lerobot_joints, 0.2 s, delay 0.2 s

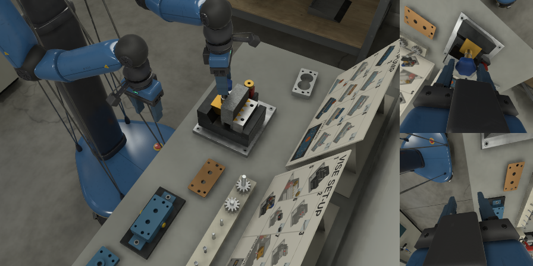R joints -24 2 113 0 -114 -74, 404 -72 171, 1 0 -100, 99 15 1, 52. L joints -12 12 102 0 -107 -138, 517 124 189, 13 -3 -99, -50 86 -9, 55. Torso joints 844. Base. Camera 953 -448 973, -40 41 -82, 77 63 -6
{"right_j1.pos": -24.1, "right_j2.pos": 1.7, "right_j3.pos": 112.8, "right_j4.pos": -0.2, "right_j5.pos": -114.1, "right_j6.pos": -74.5, "right_grip.pos": 55, "left_j1.pos": -11.9, "left_j2.pos": 12.3, "left_j3.pos": 102.4, "left_j4.pos": 0.0, "left_j5.pos": -107.3, "left_j6.pos": -138.0, "left_grip.pos": 58, "t1.pos": 844.1, "forward.pos": 0.0, "left.pos": 0.0, "turn_left.pos": 0.0}

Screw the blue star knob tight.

{"right_j1.pos": -24.2, "right_j2.pos": 1.7, "right_j3.pos": 112.9, "right_j4.pos": -0.3, "right_j5.pos": -114.1, "right_j6.pos": -74.4, "right_grip.pos": 55, "left_j1.pos": -8.4, "left_j2.pos": 9.7, "left_j3.pos": 115.8, "left_j4.pos": 0.0, "left_j5.pos": -114.2, "left_j6.pos": -139.4, "left_grip.pos": 100, "t1.pos": 844.1, "forward.pos": 0.1, "left.pos": 0.0, "turn_left.pos": 0.0}
